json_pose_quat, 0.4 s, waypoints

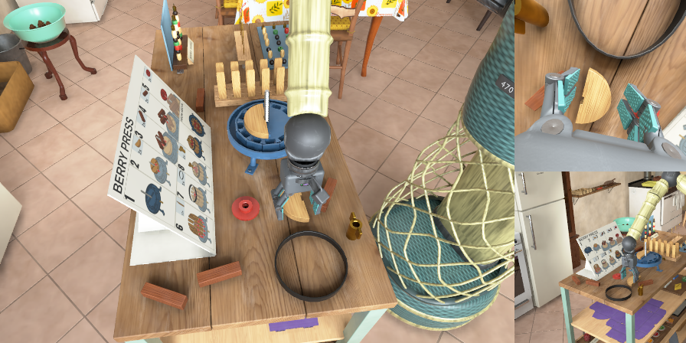R 683 8 45, 1 0 -100, 99 -15 1, 76. Base. Camera 909 414 726, -19 -61 -77, -95 32 -1
{"arm": {"position": [0.683, 0.008, 0.045], "rotation": [0.002, 0.757, 0.653, 0.003], "gripper": 0.076}, "base": [0.000, 0.000, 0.000]}

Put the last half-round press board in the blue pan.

{"arm": {"position": [0.685, 0.005, 0.028]}}
